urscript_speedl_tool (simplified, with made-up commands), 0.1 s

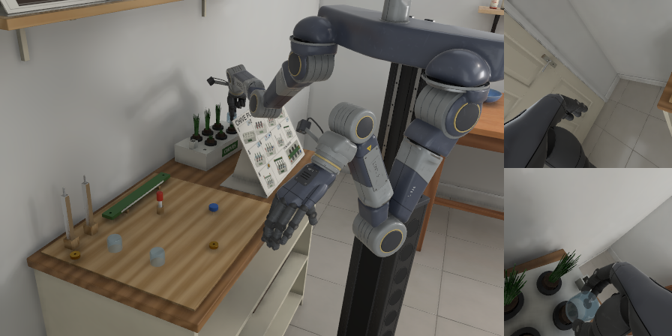R -48 683 1857, 0 100 0, 0 0 100, 36, tips 16 21 124, 24 72 125, 7 71 125, -10 41 58, -22 41 52. L 103 510 764, 0 100 0, 81 0 59, 96, tips 15 12 123, 21 -106 124, 4 -106 125, -13 -107 122, -28 -104 102. Base. Camera 835, 2 45 89, 100 -5 0

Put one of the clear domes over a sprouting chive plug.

right: speedl(in_tool([-0.002, -0.010, 0.103, 0.00, 0.00, 0.00]), a=5)
right: rq_move(199)
right: set_thumb([0.000, 0.000, 0.000])
right: set_index([0.000, 0.000, 0.000])
right: set_middle([0.000, 0.000, 0.000])
right: set_ring([0.000, 0.000, 0.000])
right: set_little([0.000, 0.000, 0.000])
left: speedl(in_tool([0.000, 0.000, 0.000, 0.00, 0.00, 0.00]), a=5)
left: rq_move(0)
left: set_thumb([0.000, 0.000, 0.000])
left: set_index([0.000, 0.000, 0.000])
left: set_middle([0.000, 0.000, 0.000])
left: set_ring([0.000, 0.000, 0.000])
left: set_little([0.000, 0.000, 0.000])
set_base([0.000, 0.000, 0.00])
